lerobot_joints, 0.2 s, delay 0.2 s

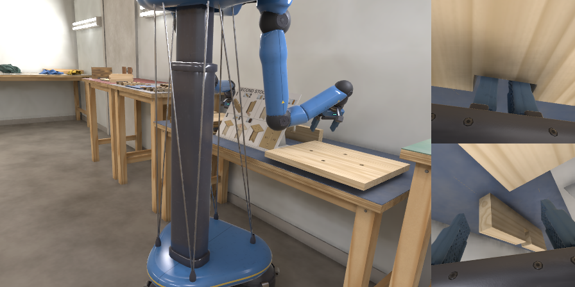R joints 35 2 116 33 -111 -69, 438 -330 810, 34 39 -86, -75 66 0, 94. L joints 14 41 48 6 -78 -29, 689 340 730, 21 -5 -98, 26 97 0, 18. Torso joints 578. Base. Camera -1008 -762 1089, 78 57 -26, 60 -80 4
{"right_j1.pos": 35.1, "right_j2.pos": 2.4, "right_j3.pos": 116.4, "right_j4.pos": 33.2, "right_j5.pos": -111.5, "right_j6.pos": -69.4, "right_grip.pos": 100, "left_j1.pos": 13.6, "left_j2.pos": 40.7, "left_j3.pos": 47.9, "left_j4.pos": 5.8, "left_j5.pos": -77.9, "left_j6.pos": -29.2, "left_grip.pos": 19, "t1.pos": 578.0, "forward.pos": 0.0, "left.pos": 0.0, "turn_left.pos": 0.0}

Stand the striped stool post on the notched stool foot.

{"right_j1.pos": 35.3, "right_j2.pos": 2.3, "right_j3.pos": 116.4, "right_j4.pos": 33.2, "right_j5.pos": -111.5, "right_j6.pos": -69.5, "right_grip.pos": 100, "left_j1.pos": 13.5, "left_j2.pos": 41.4, "left_j3.pos": 44.7, "left_j4.pos": 5.8, "left_j5.pos": -75.6, "left_j6.pos": -29.4, "left_grip.pos": 48, "t1.pos": 577.7, "forward.pos": 0.3, "left.pos": 0.0, "turn_left.pos": 0.0}
